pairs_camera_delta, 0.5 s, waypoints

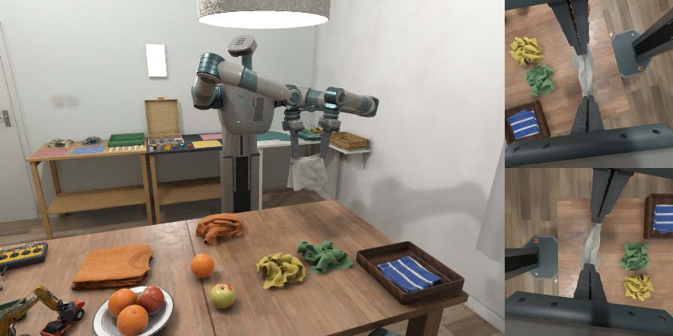R 190 -53 1359, 12 94 33, 17 31 -94, 2. L 313 -58 1377, -13 95 30, -16 -32 93, 2. Base. Camera 712, 0 -95 -32

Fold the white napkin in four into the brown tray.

R: position x=+47 y=-26 z=+17 rotation rx=+0.1 ry=+5.8 rz=+1.7 grip=-2 | L: position x=+48 y=-21 z=+5 rotation rx=-0.4 ry=+6.0 rz=+1.6 grip=-2 | base forward=+0 left=+0 turn_left=+0.0
